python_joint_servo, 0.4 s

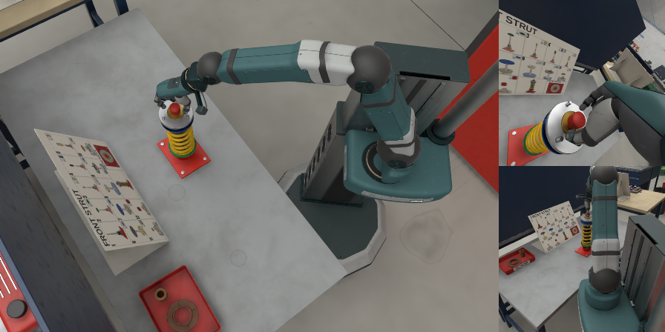R joints 97 25 90 28 0, -1 -627 307, 0 0 -100, -12 -99 0, 30, tips 15 15 124, 15 77 125, 6 43 69. Torso joints 576. Base. Camera 603 -416 1372, -39 2 -92, -9 99 6
arm.servo_j([1.691, 0.440, 1.565, 0.487, -0.005])
arm.gripper.move(0.030)
arm.move_thumb(0.015, 0.015, 0.124)
arm.move_index(0.015, 0.077, 0.125)
arm.move_middle(0.006, 0.043, 0.069)
torso.move(0.576)
base.move(0.000, 0.000, 0.000)

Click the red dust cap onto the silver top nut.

arm.servo_j([1.692, 0.432, 1.553, 0.508, -0.005])
arm.move_thumb(0.015, 0.016, 0.124)
arm.move_middle(0.006, 0.043, 0.074)
